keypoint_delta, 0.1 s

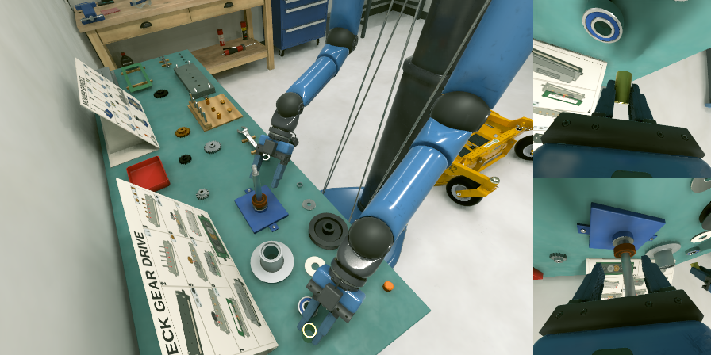R -47 575 505, -38 72 -58, 84 1 -54, 64. L 48 594 114, -51 67 -54, 72 0 -69, 26. Base. Camera 673, -5 75 66, 100 7 0

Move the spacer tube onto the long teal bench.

R490528471497499501495497497 L505532481486499513522499477 B500500500
